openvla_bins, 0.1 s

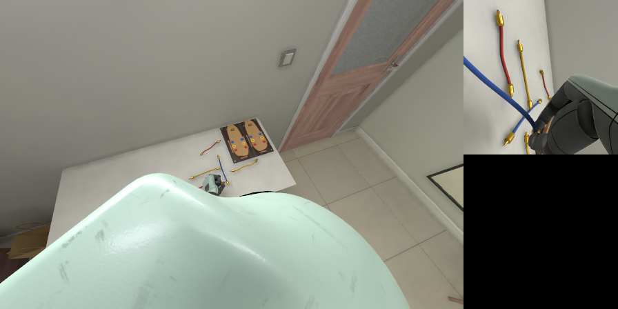R -59 159 842, 52 1 85, -62 -69 38, 1, tips 21 42 148, 22 70 150, 8 54 75, -14 51 68. Base. Head 43 60. Camera 1721, 0 -50 -87

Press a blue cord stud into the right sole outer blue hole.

127 120 118 116 119 141 0 128 130 126 128 126 126 128 128 128 128 128 128 128 128 128 128 128
